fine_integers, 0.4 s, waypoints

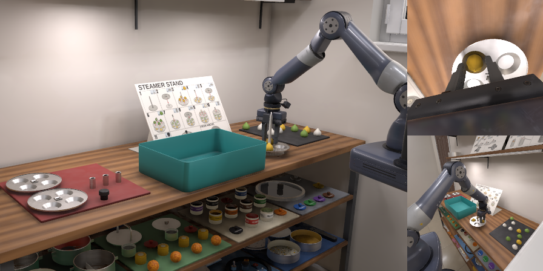R 562 187 42, 0 0 -100, -91 -42 0, 41. Base. Camera -911 1352 543, 84 -48 -26, -49 -87 3
56156,18730,4224,-26466,16926,-13,4136,0,0,0

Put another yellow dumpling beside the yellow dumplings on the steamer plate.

56275,18380,6514,-26467,16927,-10,4136,-1,-7,0
